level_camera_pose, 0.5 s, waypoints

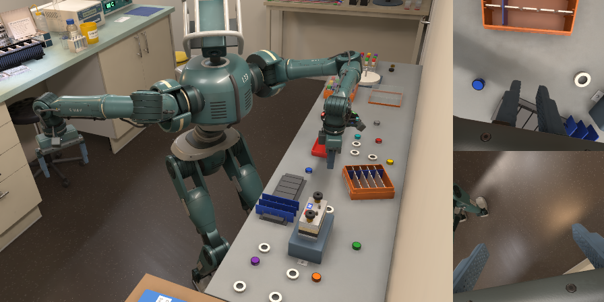R -533 723 1053, 0 100 0, -82 0 -57, 110. L 304 803 1126, 0 100 0, -16 0 -99, 22. Base. Camera 915, -3 55 84, 100 5 0
R367681513500600500418500443110 L576701531500600500484500401022 B500500500

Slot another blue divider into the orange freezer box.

L529704513500600501460500408022
